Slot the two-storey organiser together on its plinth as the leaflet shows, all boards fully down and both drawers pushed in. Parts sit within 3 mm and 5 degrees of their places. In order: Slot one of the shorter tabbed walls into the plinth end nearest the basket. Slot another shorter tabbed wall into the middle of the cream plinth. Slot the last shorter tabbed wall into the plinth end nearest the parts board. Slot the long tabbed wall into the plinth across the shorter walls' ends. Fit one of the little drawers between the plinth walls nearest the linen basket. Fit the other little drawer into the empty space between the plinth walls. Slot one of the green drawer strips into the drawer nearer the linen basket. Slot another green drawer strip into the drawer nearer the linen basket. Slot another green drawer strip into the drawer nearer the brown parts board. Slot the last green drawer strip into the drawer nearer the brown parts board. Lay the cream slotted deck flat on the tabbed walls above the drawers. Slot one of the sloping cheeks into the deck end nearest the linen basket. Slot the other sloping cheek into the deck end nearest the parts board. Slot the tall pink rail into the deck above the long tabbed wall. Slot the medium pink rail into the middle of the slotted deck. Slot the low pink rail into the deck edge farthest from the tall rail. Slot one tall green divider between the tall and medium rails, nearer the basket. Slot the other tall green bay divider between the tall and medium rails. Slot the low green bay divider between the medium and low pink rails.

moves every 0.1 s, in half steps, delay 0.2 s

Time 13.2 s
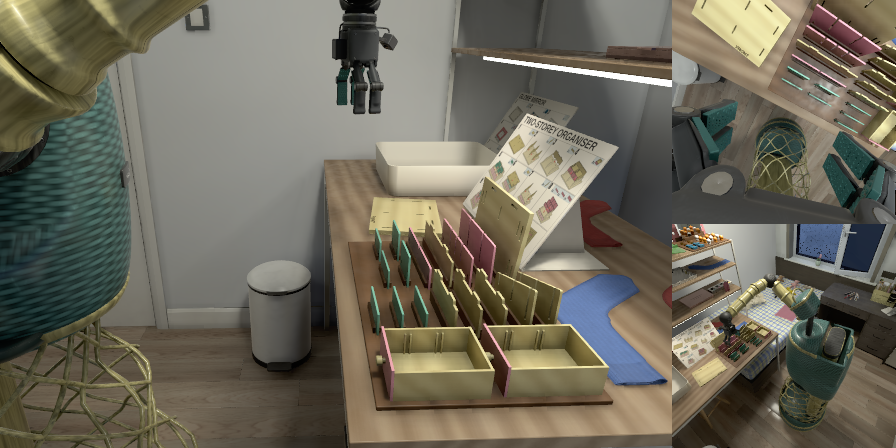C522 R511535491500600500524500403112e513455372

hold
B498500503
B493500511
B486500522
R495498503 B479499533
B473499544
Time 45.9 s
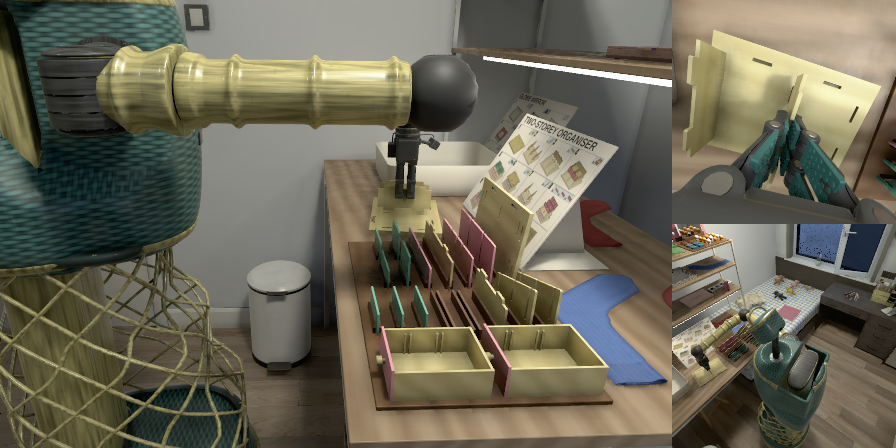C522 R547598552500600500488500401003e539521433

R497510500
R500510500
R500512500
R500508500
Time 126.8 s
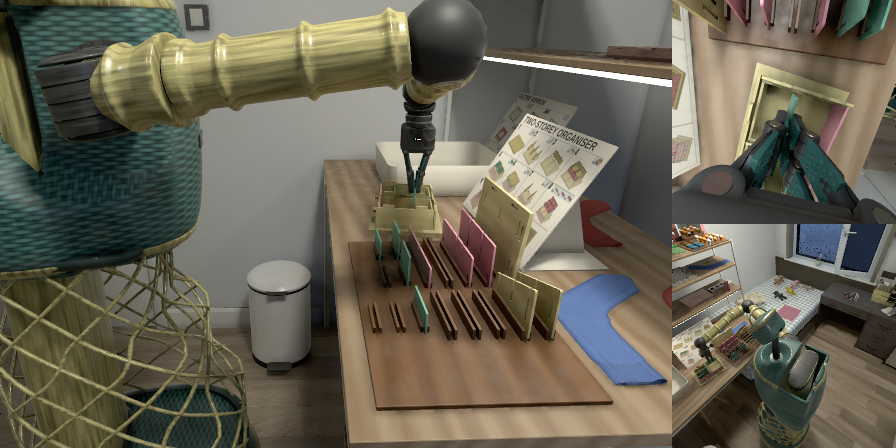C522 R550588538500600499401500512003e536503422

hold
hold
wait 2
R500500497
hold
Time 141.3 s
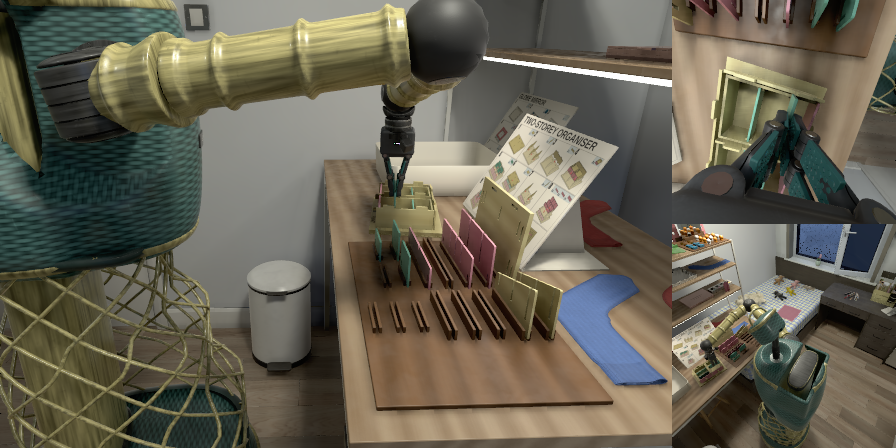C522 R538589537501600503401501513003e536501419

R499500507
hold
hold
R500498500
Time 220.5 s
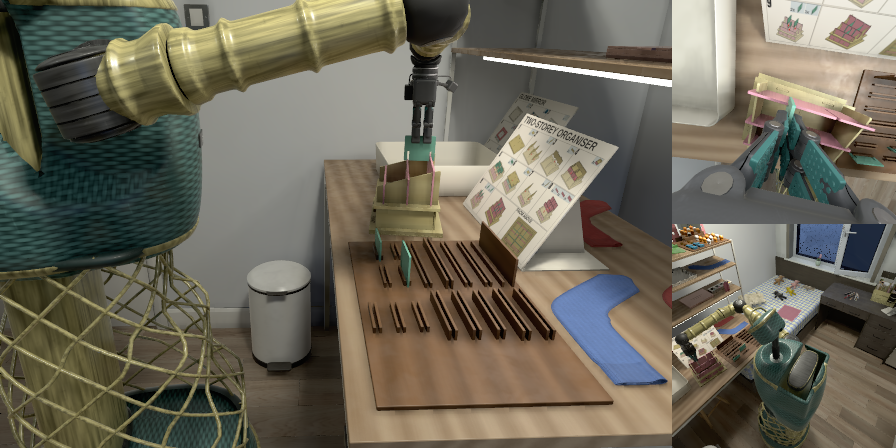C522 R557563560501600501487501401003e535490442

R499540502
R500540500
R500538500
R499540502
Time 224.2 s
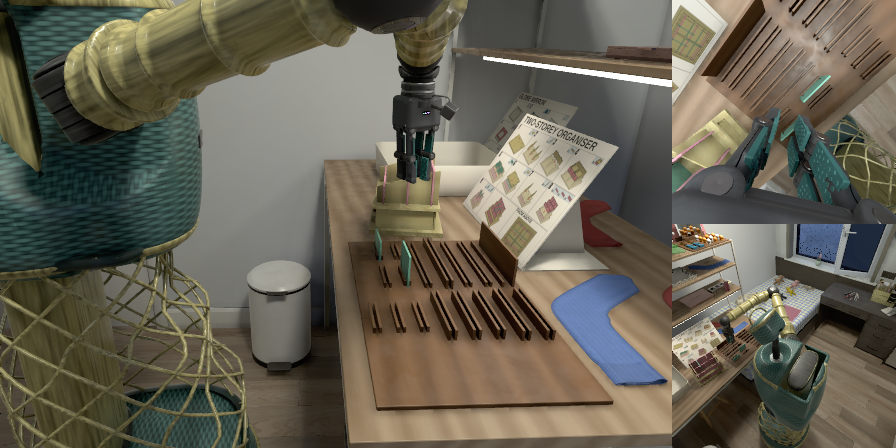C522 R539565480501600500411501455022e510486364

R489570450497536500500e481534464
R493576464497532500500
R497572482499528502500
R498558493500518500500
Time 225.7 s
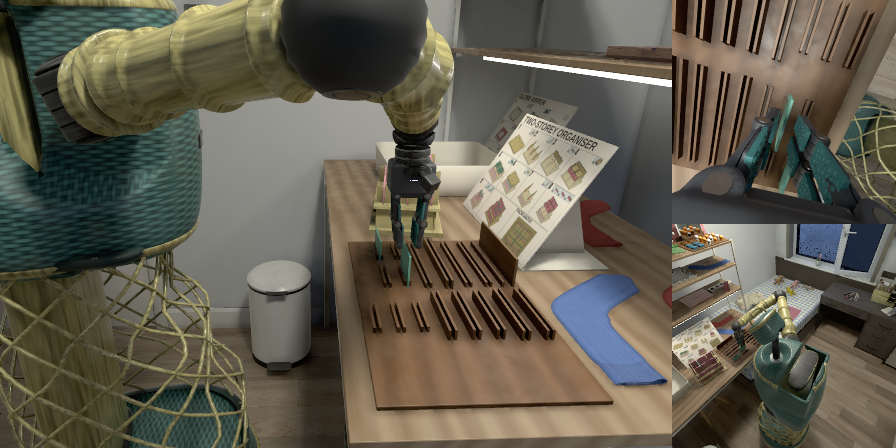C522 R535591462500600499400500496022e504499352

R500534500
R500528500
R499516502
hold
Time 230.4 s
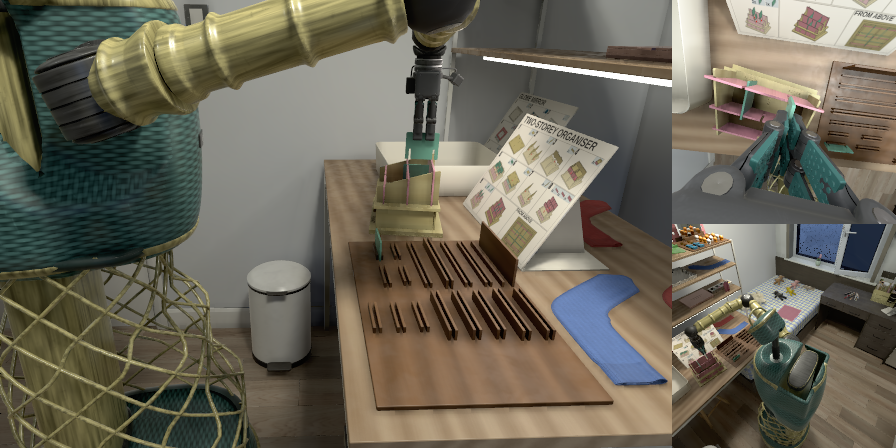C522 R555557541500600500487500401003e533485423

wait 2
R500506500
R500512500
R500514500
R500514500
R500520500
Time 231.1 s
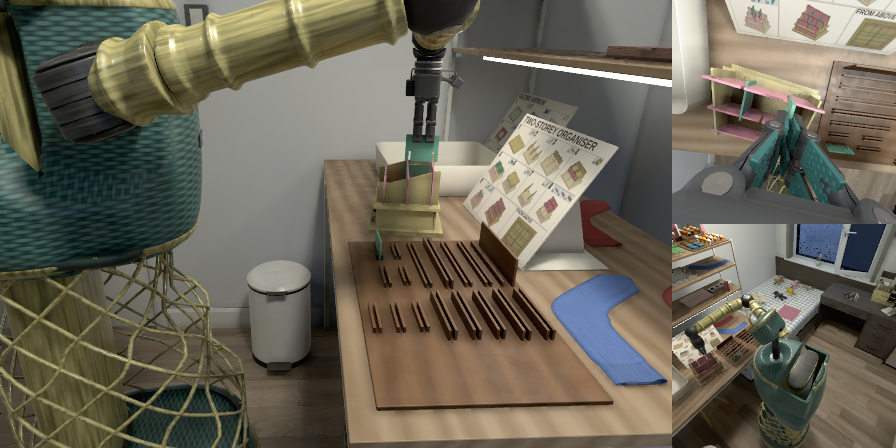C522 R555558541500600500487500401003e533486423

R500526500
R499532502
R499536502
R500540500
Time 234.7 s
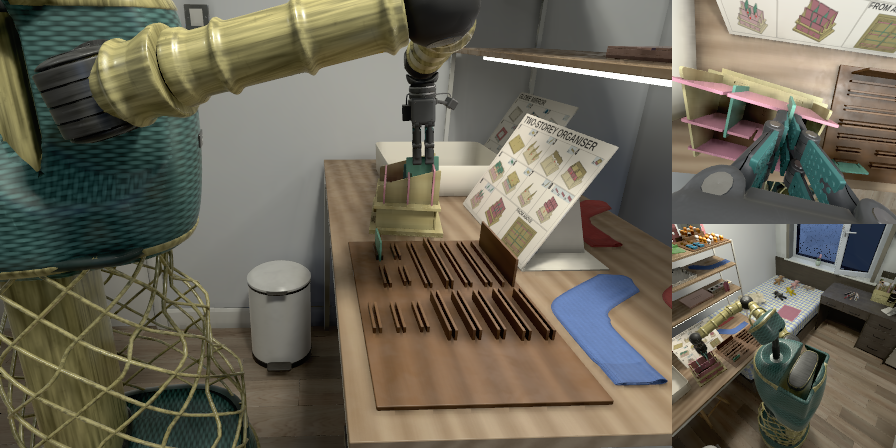C522 R555572541508600500487501401003e534490425

R500474500
R498474499
R500474500
R500474500
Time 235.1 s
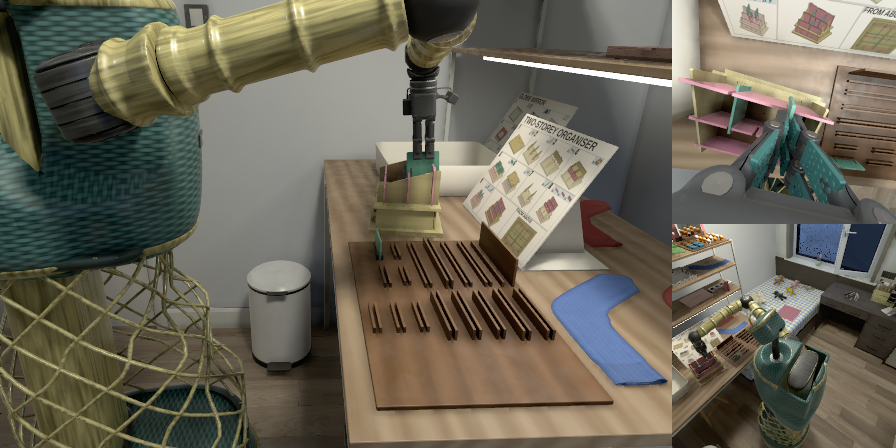C522 R555568541507600500487501401003e533488424

R499474502
R499474502
R500474500
R500476500
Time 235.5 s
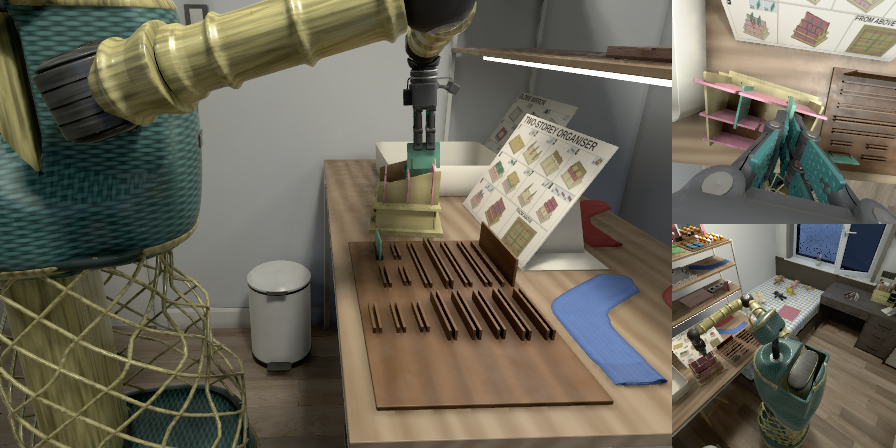C522 R555562541507600500487501401003e533485424

R500480500500500503500
R499484502499498507500
R497492500501498511500
R497500500501500511500
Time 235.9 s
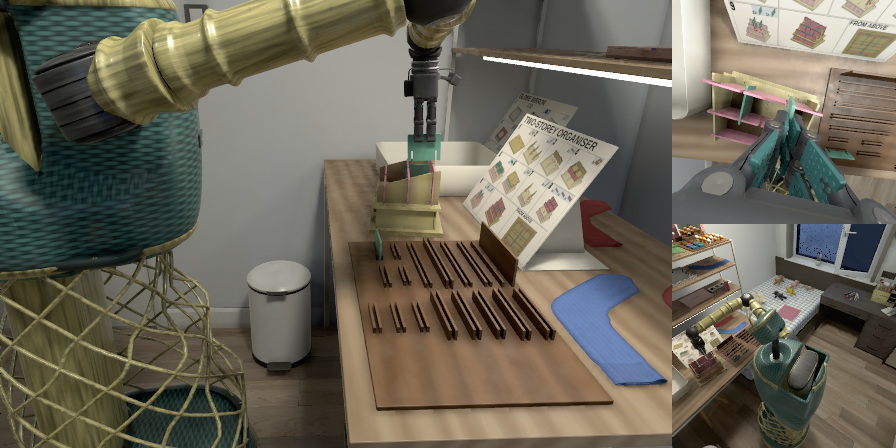C522 R555557541506600500487501401003e532483423

hold
R499500502500500503500
hold
hold
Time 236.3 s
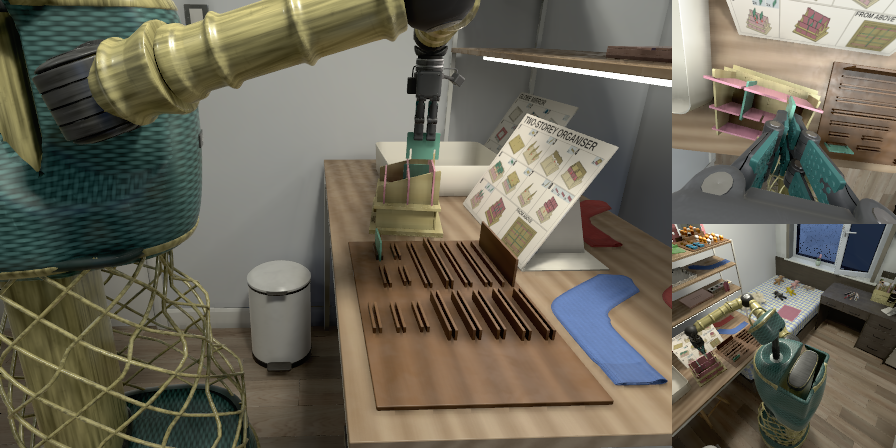C522 R555557541500600501487500401003e532485423

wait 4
R500502500
R500508500500500497500
R498510499
R497510500
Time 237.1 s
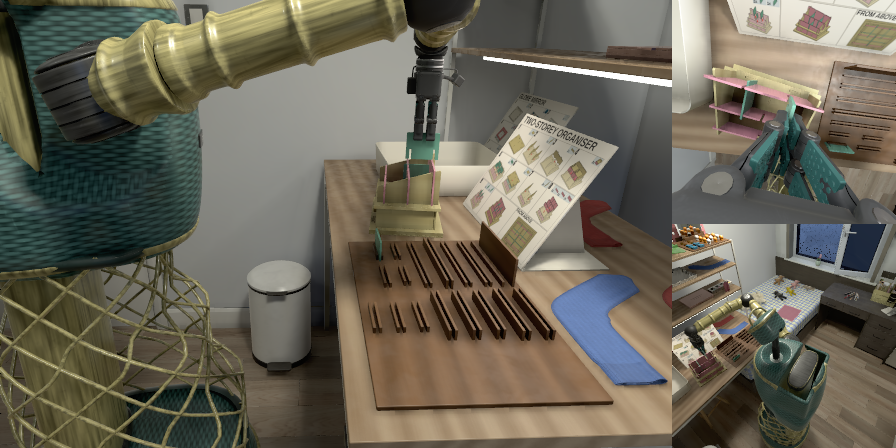C522 R555557541500600501487501401003e532485423

R500510500
R500512500
R500512500
R499510502
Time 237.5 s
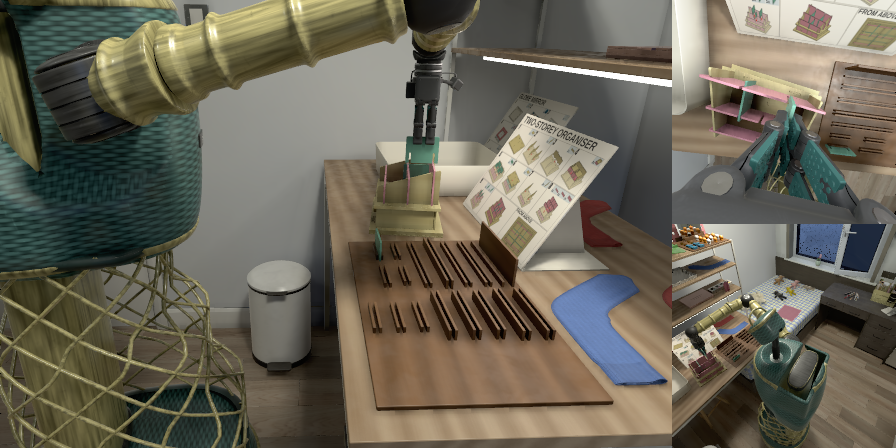C522 R555560541501600500488501401003e533486423

R499508502
R500510500
R500510500
R500510500
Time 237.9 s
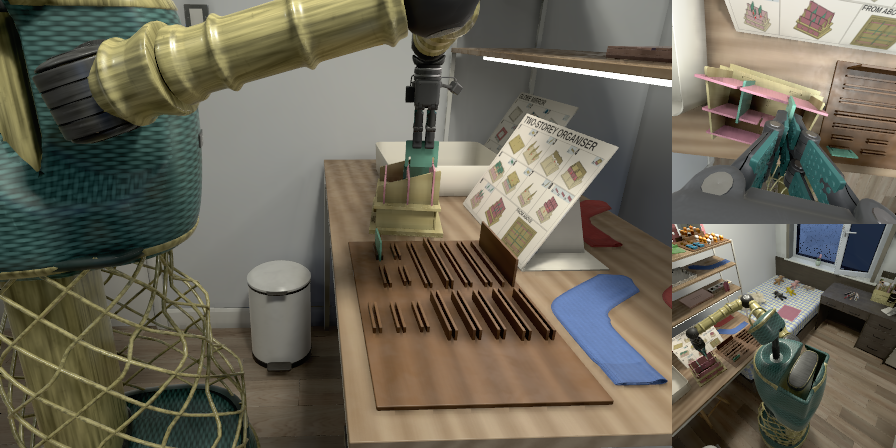C522 R555562541501600500488500401003e533487423

R499510502
R499510502
R499510502
R500510500
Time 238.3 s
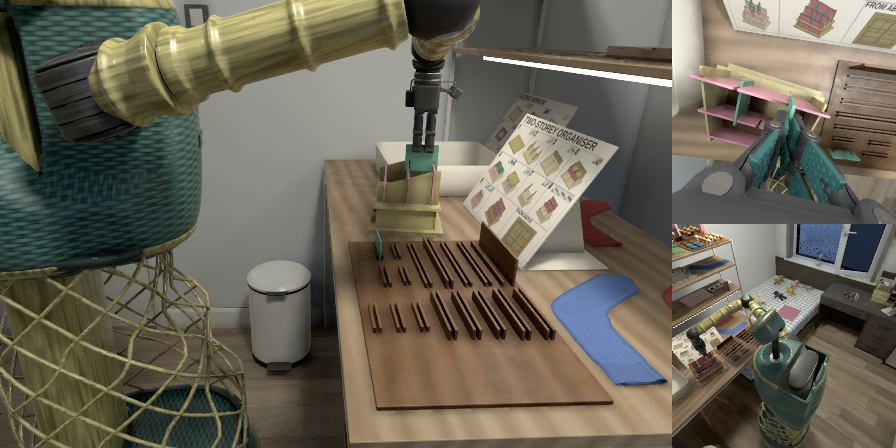C522 R555564541501600500488500401003e533488424

R500510500
R500510500
R499512502
R499512502
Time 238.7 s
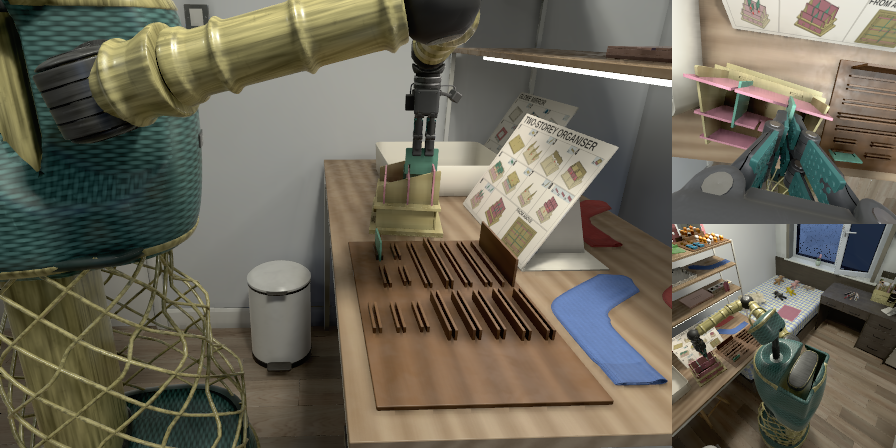C522 R555567541501600501487501401003e534489424

R500510500
R500510500
R498510499
R498510499
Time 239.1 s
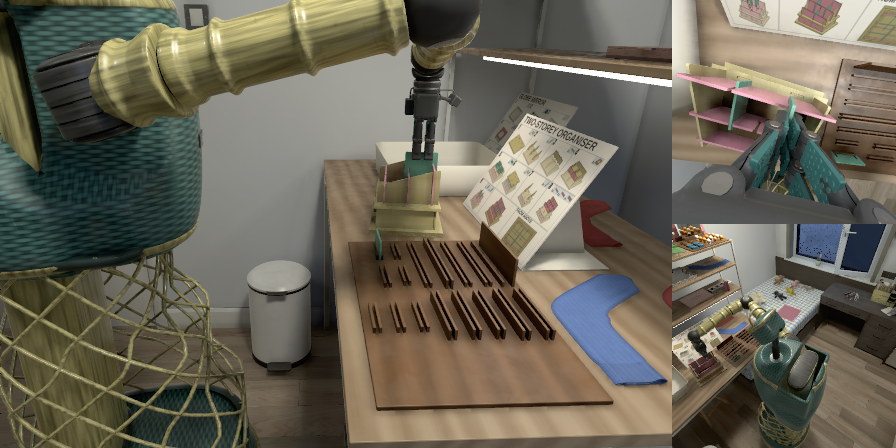C522 R555569541500600500487501401003e534490424

R500510500
R499510502
R499510502
R499510502e503510500
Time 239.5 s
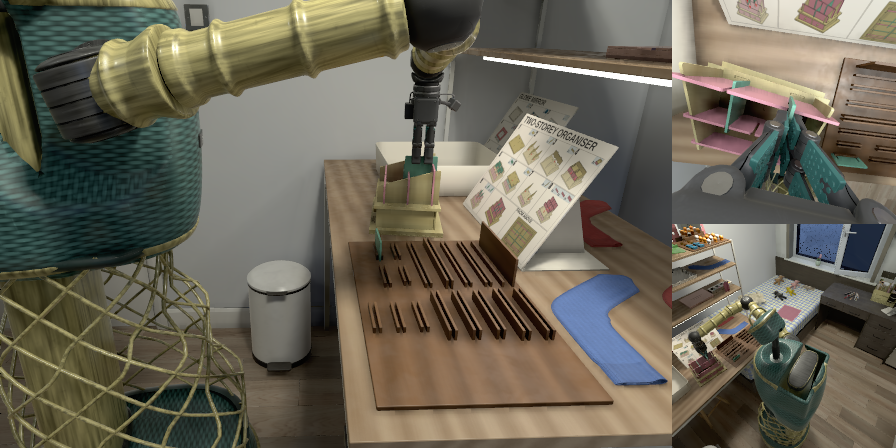C522 R555572541501600500487501401003e534491424

R499510502e504516498
R500510500e503510500
R500512500
R499510502
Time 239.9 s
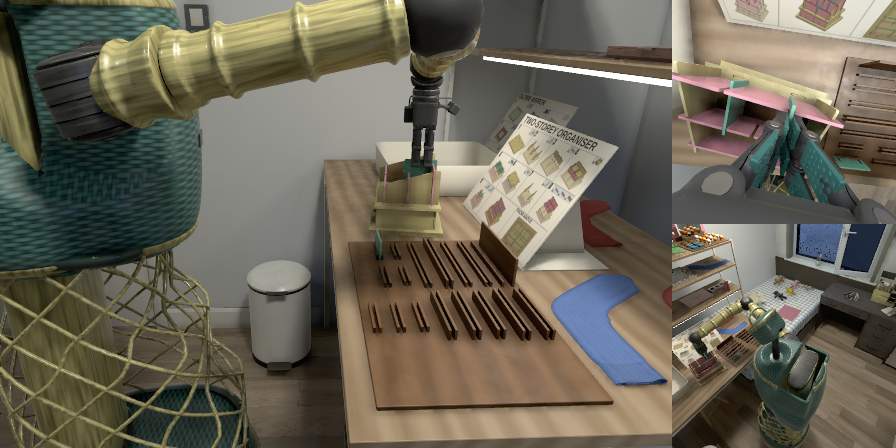C522 R554574541500600501487501401003e535493424

R499510502
R500510500
R498510499
R498510499
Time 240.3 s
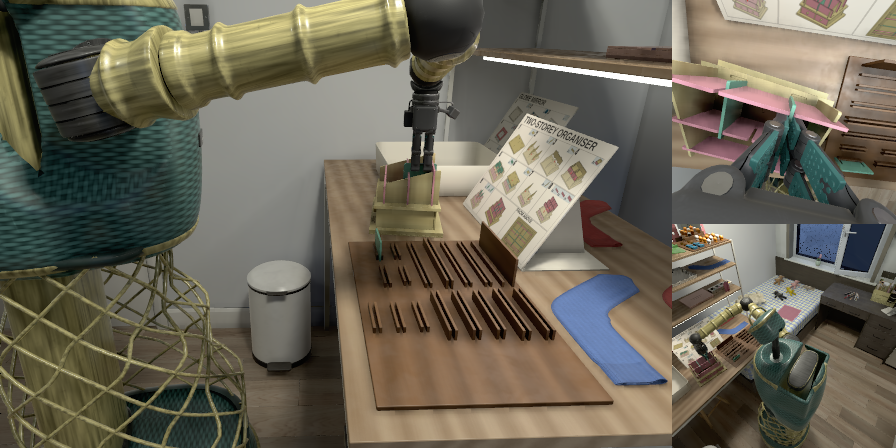C522 R555577541501600500487501401003e535495424

R498510499
R498510499
R498510499
R498510499
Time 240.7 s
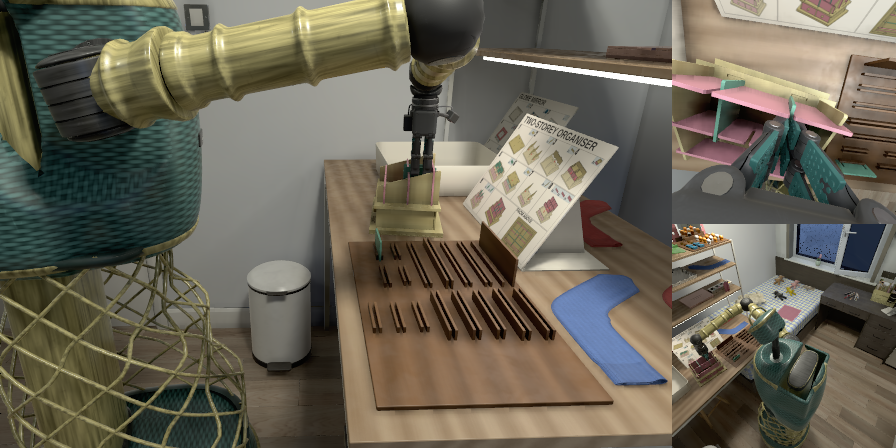C522 R554579541501600501488501401003e535496424

R499512502
R499512502
R500508500
hold
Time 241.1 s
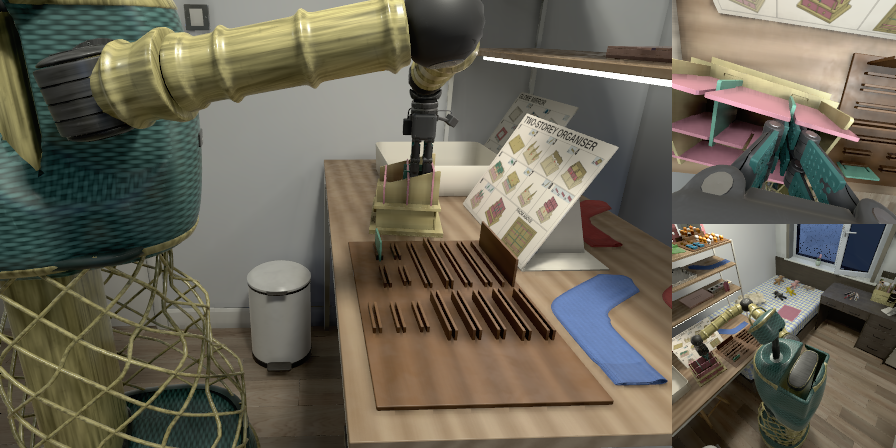C522 R554582541500600500488500401003e536497424

hold
R500502500500500500516
hold
hold
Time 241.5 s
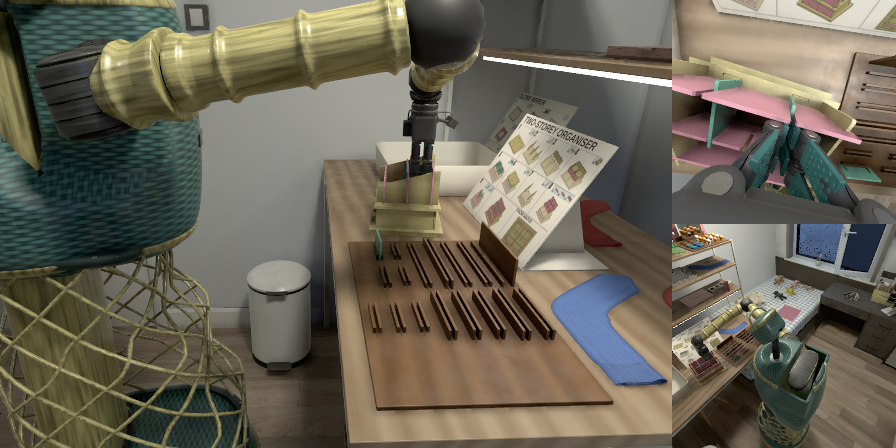C522 R554582541500600501487501401004e536497424

hold
R499490502
R499474502
R500456500
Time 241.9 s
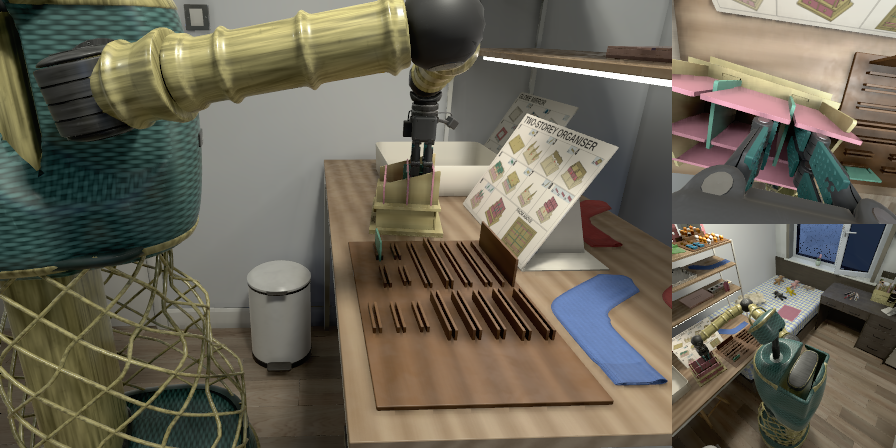C522 R554582541500600501487501401022e536497424

R500444500
R493450487500504500500
R479470462500512500500
R472488452499522502500
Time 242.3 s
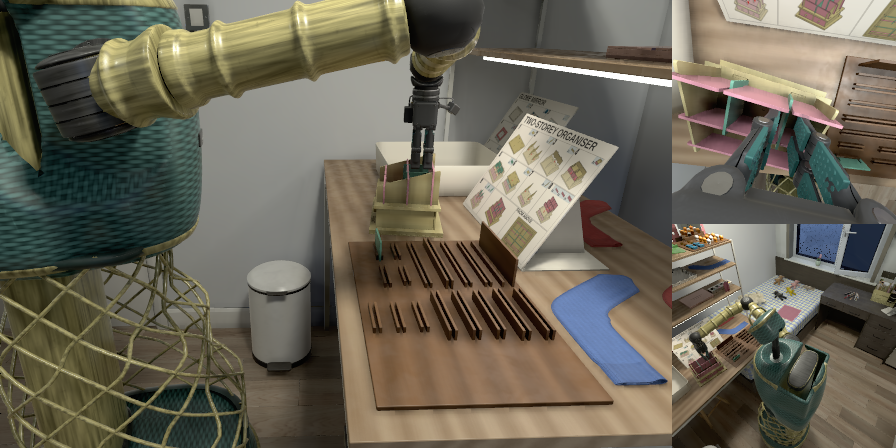C522 R554571540500600501486501401022e534491422

R476496457499530502500
R478504464499534502500
R478508464500536500500
R476508457500536500500
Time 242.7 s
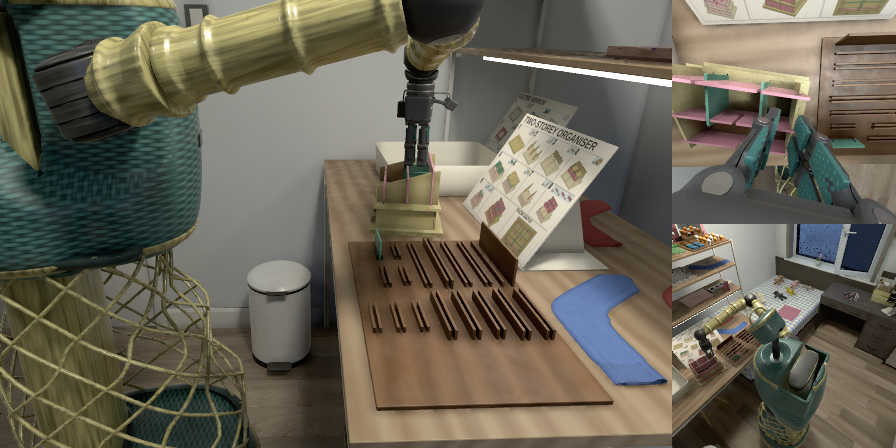C522 R549570531500600500469500405022e532489415

R474508453499536502500
R472510452499536502500
R469512449500536500500e486500450
R467512445500536500500e485502449
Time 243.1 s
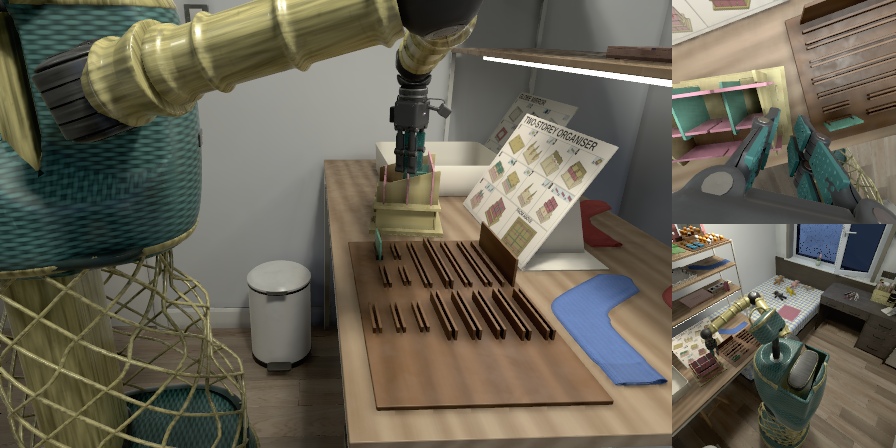C522 R542572520500600500441500419022e529486404

R467514445499536502500e483500451
R469514449499536502500e484500453
R472516452499536502500
R474518456499536502500
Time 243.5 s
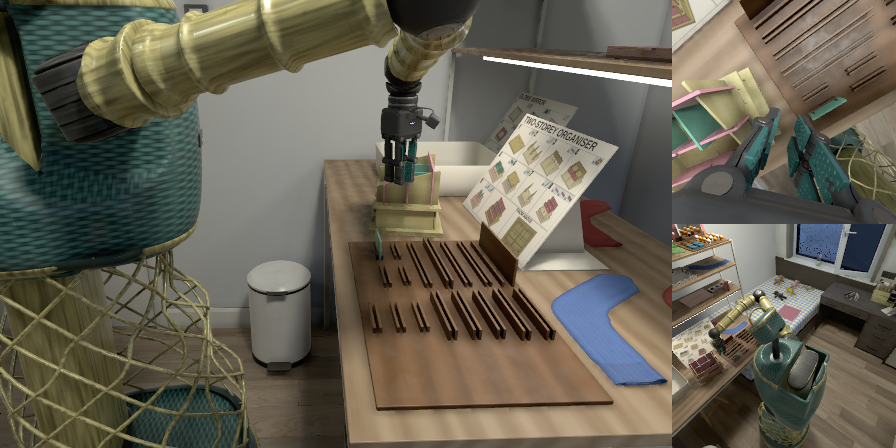C522 R535575509500600500421500439022e525486392

R476518460500536500500
R479520462500536500500
R476524463499536502500
R479532462499534502500
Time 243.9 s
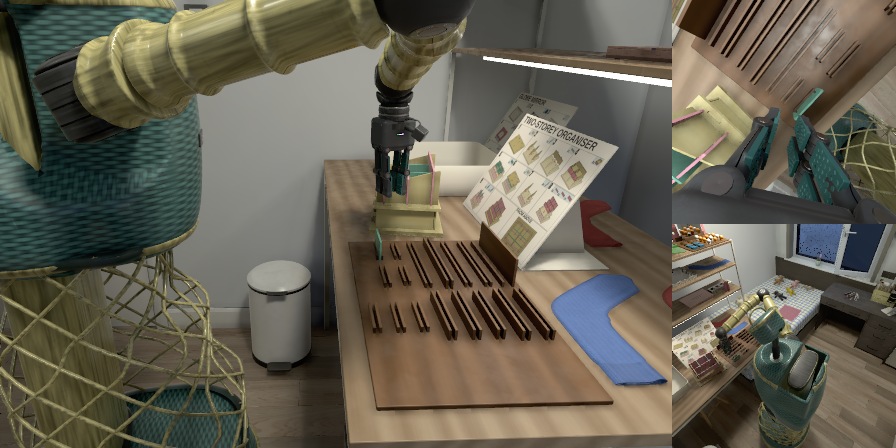C522 R530579499500600500407500463022e522487384

R479546462500534500500
R481550469500532500500
R488546483500526500500e502526491
R495538496500516500500e506522499
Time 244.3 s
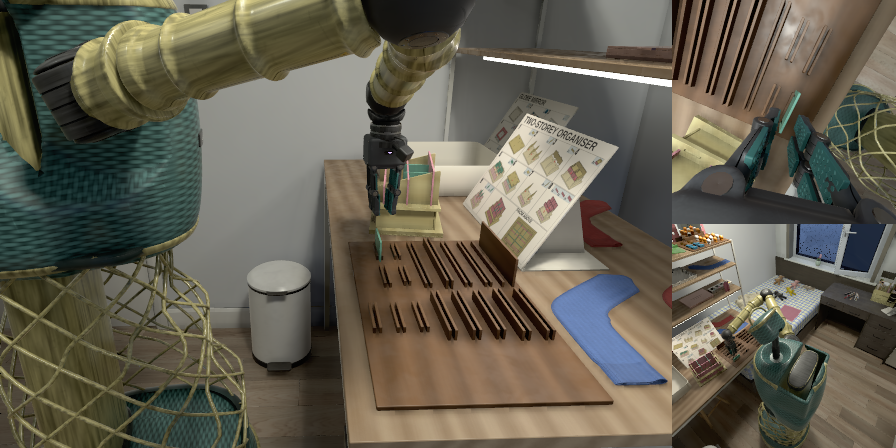C522 R525587492500600500401500485022e520489379

R498534499e506516505
R500524500498502499500e506512505
hold
hold
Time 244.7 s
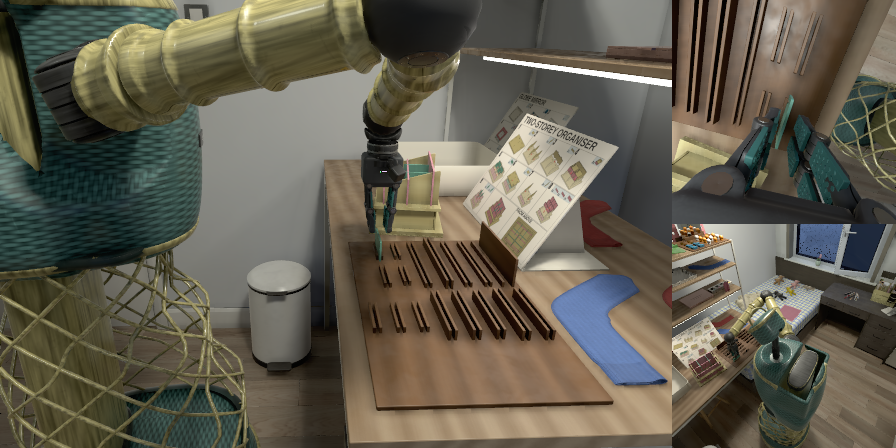C522 R524595490500600499400500496022e521493378

hold
hold
hold
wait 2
R500514500
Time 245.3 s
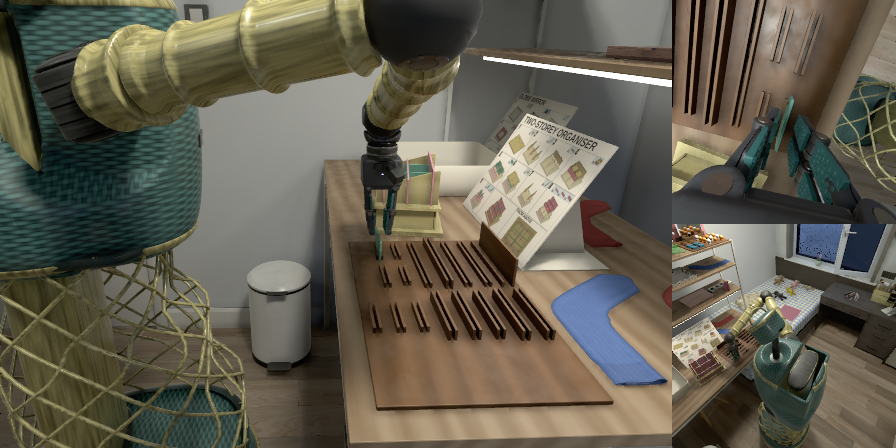C522 R524596490500600499400500496022e521494379

R500528500
R500534500
R500528500
R500516500
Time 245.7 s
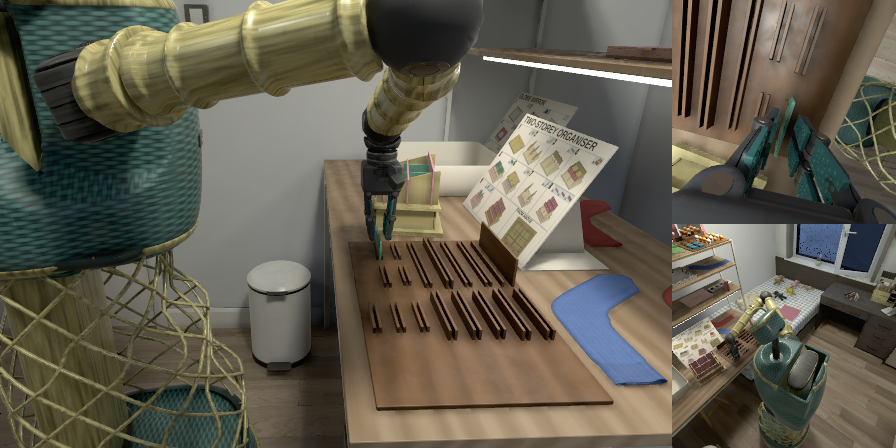C522 R525601490500600499400500496022e522497380

hold
R499500502
R499500502502500501478
hold
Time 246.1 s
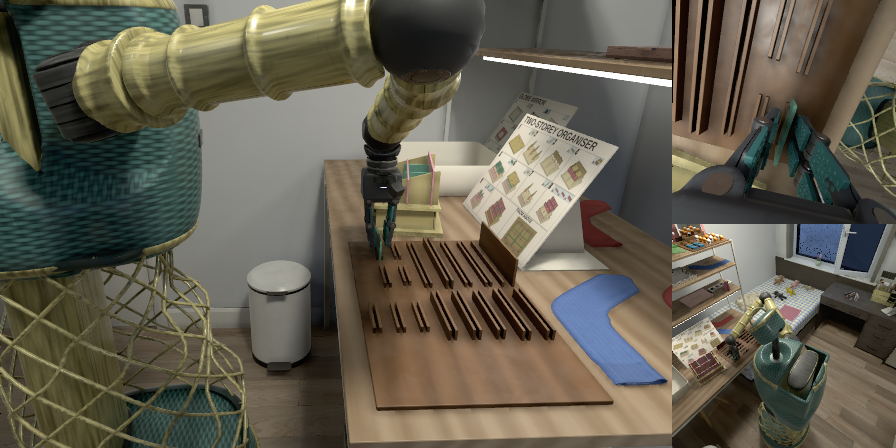C522 R525603490500600499400500496022e523498380

hold
hold
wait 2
R500482500
R500462500498498499500
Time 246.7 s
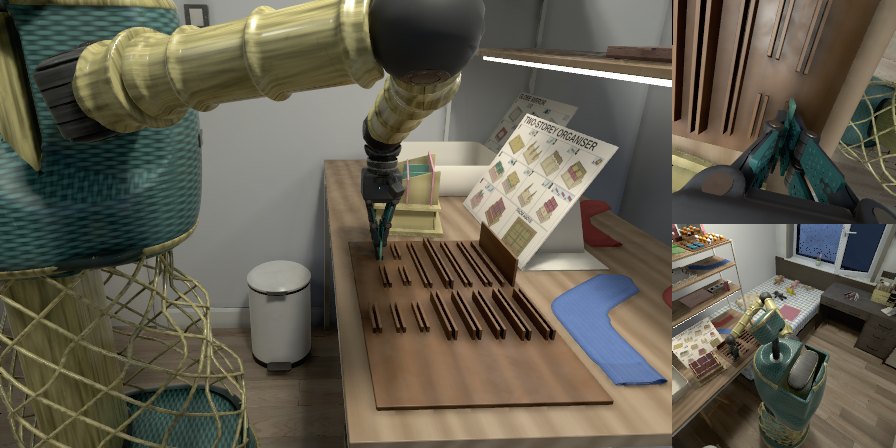C522 R525603490499600500400499496003e523498380

R499446502498490499500
R499436504499480502500e489472491
R502430510499472502500e491472495
R506428518500466500500
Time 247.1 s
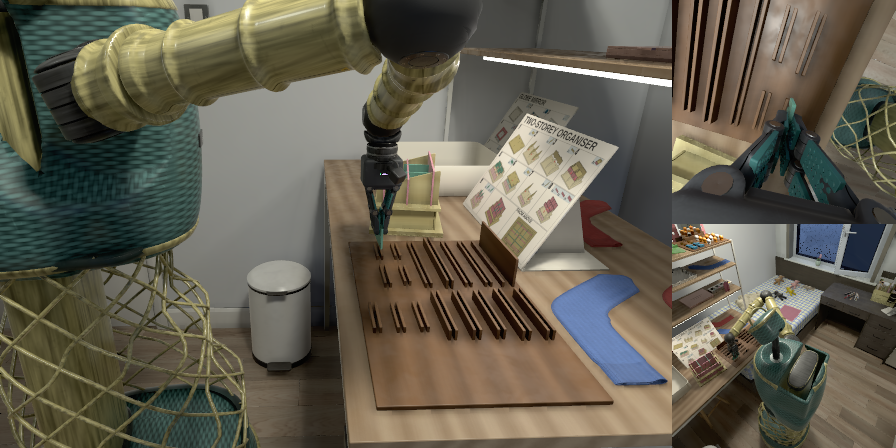C522 R524592491500600499401499488003e521492378

R507432529500464500500
R508438535499464502500
R510446542500462500500
R512454546500462500500
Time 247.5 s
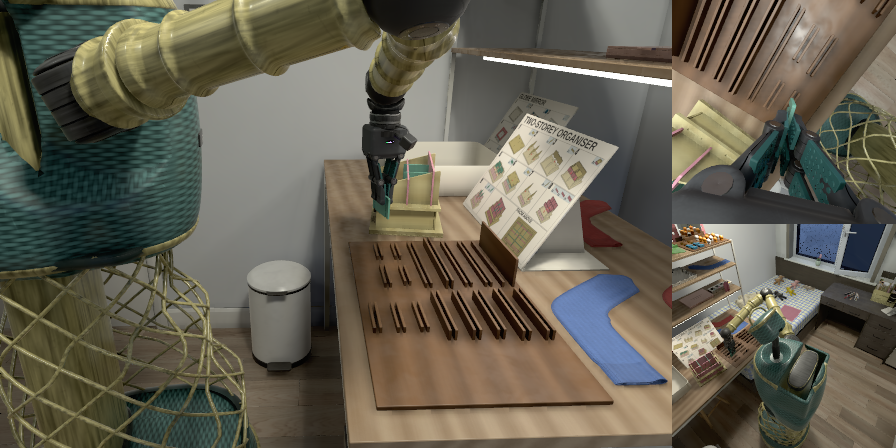C522 R526579495500600499406499465003e520487380

R513460554500464500500
R515466561502464501500e519496549
R517472568502464501500e521500556
R519476572501464498500e522500565
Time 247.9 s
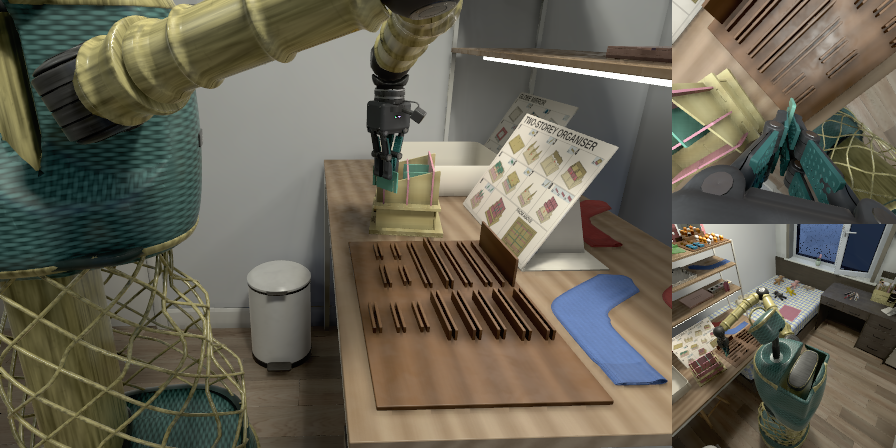C522 R529569506499600499420499440003e522482388

R519480578501464498500
R518482582500462500500
R520486580500462500500
R519486575501464498500
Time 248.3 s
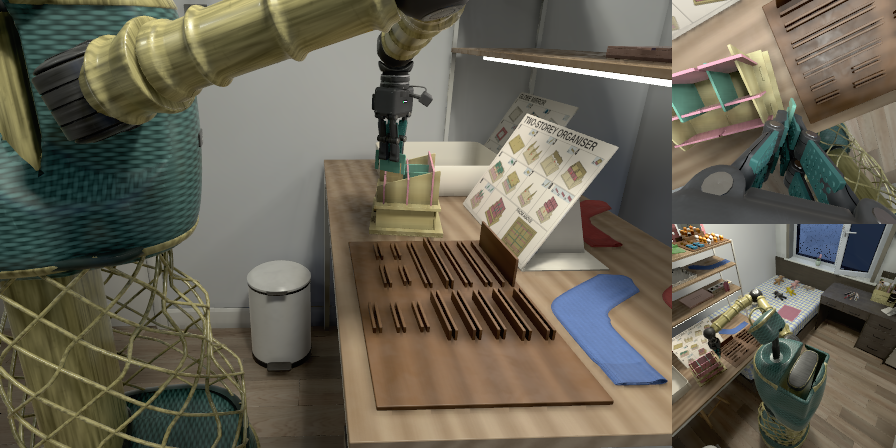C522 R533564522499600499440499420003e527482402

R517488568501464498500
R515490561501464498500
R513494557503466500500
R513496554503468500500
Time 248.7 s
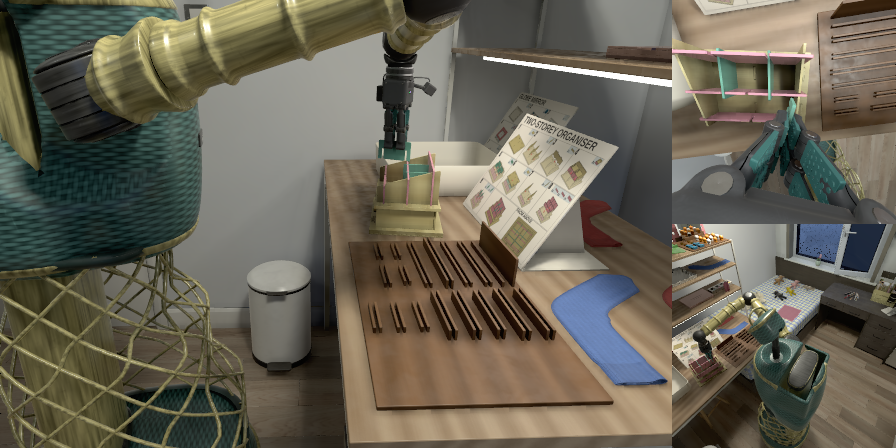C522 R538561540499600499468499405003e532483422

R513502554500476500500
R512510551500484500500
R508520532
R501526508501498498500
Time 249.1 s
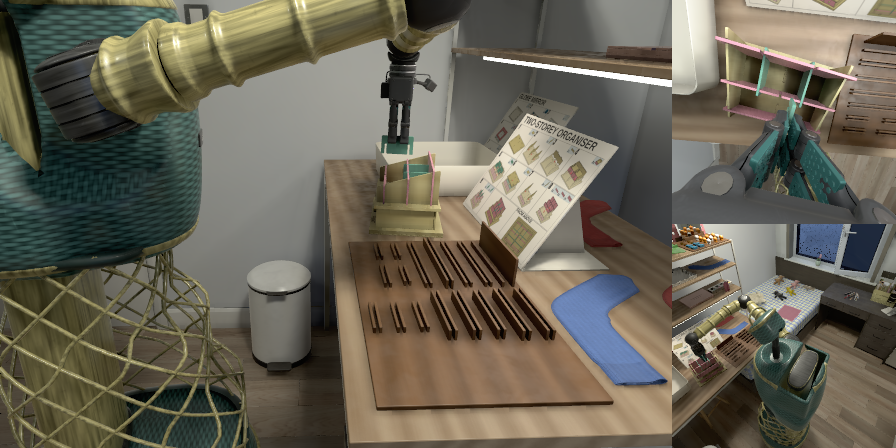C522 R541561552499600500487499401003e533485433

R500526497
R498524499
R499516502
R500506500
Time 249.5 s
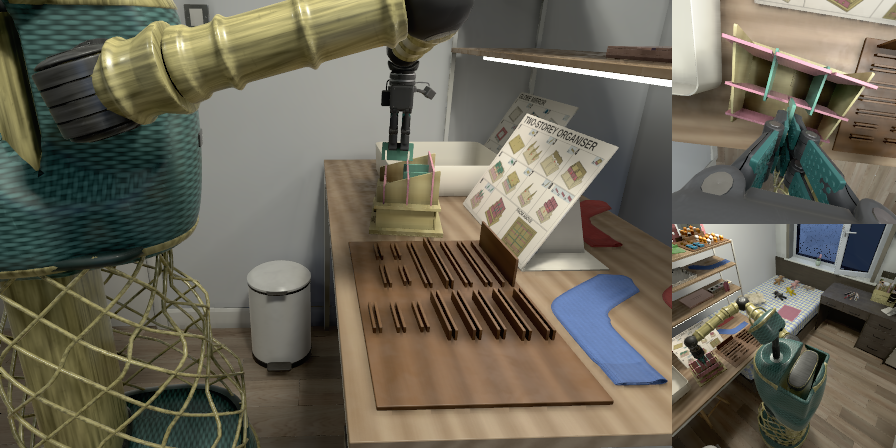C522 R541566553499600500488500401003e534488434

hold
hold
hold
hold
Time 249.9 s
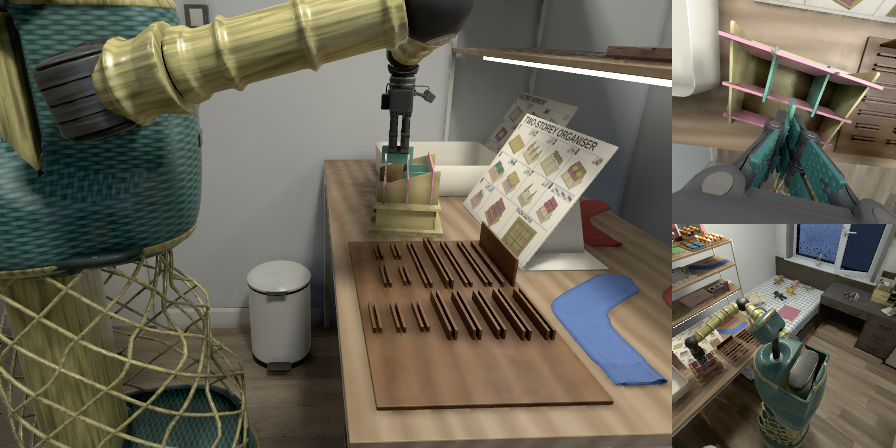C522 R541568553499600500488500401003e534489434

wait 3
R500506500
R498512499
R498514499
R500514500
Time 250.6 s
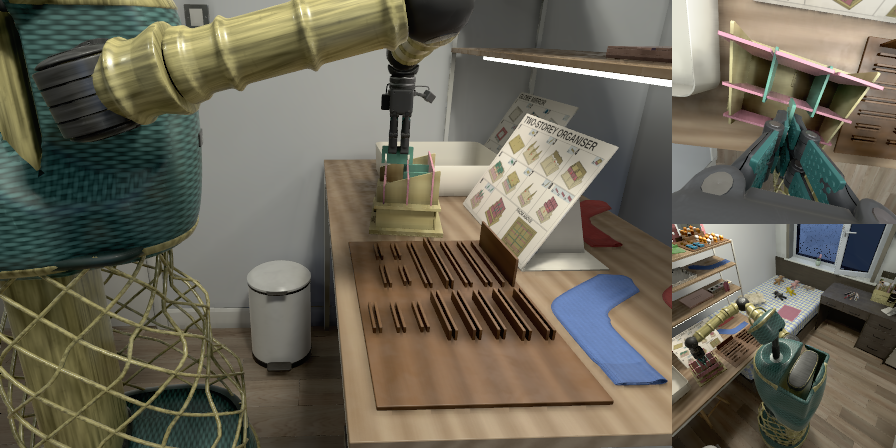C522 R541569553499600500488500401003e535489434

R499516502
R499522502
R500528500
R500534500
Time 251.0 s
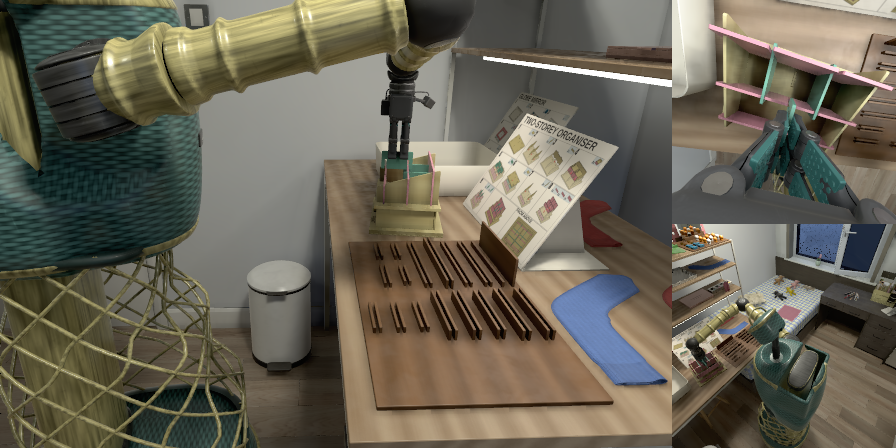C522 R541572553499600500488500401003e535491435

R499538502e506526502
R499538502
R500534500
R498530499
